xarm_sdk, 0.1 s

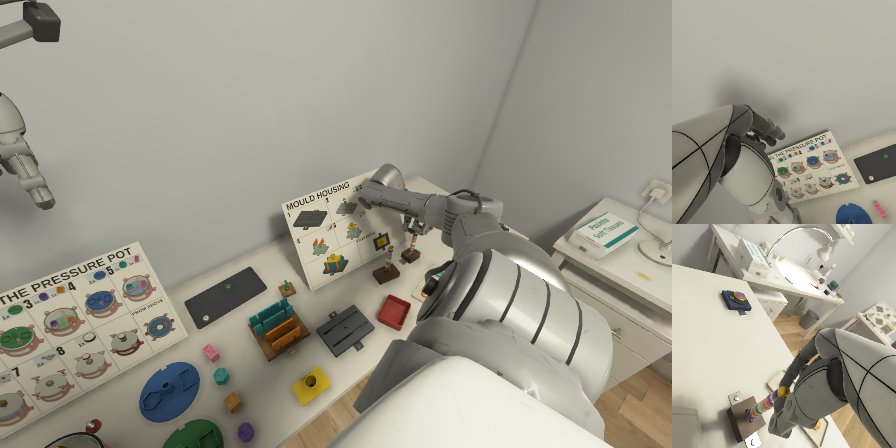R 348 -804 122, -5 -2 -100, -93 -36 5, 4, tips 17 36 122, 19 65 124, 7 48 68, -11 46 60. L 594 -82 604, 0 0 -100, -100 0 0, 104, tips 9 10 133, 25 -112 135, 6 -113 135, -11 -113 131. Base. Camera 108 -70 804, 47 -59 -66, -78 -62 0
right.set_servo_cartesian([348.0, -803.8, 121.8, 177.0, 0.1, -69.1])
right.set_gripper_position(33)
right.move_thumb(17.3, 36.1, 122.4)
right.move_index(18.9, 64.8, 123.9)
right.move_middle(6.8, 47.9, 67.8)
right.move_ring(-10.6, 46.1, 60.5)
left.set_servo_cartesian([594.4, -82.4, 604.4, 179.9, 0.1, -90.0])
left.set_gripper_position(850)
left.move_thumb(8.8, 9.9, 133.1)
left.move_index(24.9, -112.4, 134.9)
left.move_middle(6.5, -112.6, 135.3)
left.move_ring(-11.4, -113.3, 131.3)
base.move(0.0, 0.0, 0.0)

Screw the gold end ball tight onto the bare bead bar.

right.set_servo_cartesian([348.0, -803.8, 121.2, 176.9, 0.1, -69.1])
right.set_gripper_position(39)
right.move_thumb(17.4, 35.6, 122.3)
right.move_index(18.9, 65.8, 123.9)
right.move_middle(6.8, 47.8, 68.4)
right.move_ring(-10.6, 46.2, 60.4)
left.set_servo_cartesian([594.6, -82.4, 604.3, 179.9, 0.1, -90.0])
base.move(0.1, 0.0, 0.0)
